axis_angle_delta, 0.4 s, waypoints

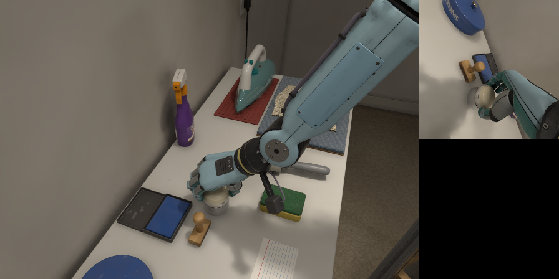R 712 -385 55, -9 -33 -94, 95 -31 2, 56, tips 15 12 124, 21 82 125, 4 83 125, -12 78 122, -27 80 109. Camera 883 36 608, -27 -71 -65, -92 38 -3

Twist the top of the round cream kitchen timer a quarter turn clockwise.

position: 0.0 0.0 -0.4; rotation: -0.96 -0.28 0.01 0.1; gripper: 4.1; thumb: 0.2 2.4 -0.4; index: -0.1 -1.4 -0.1; middle: 0.0 -0.9 -0.1; ring: 0.0 -0.3 0.0; little: 0.0 -0.2 0.0
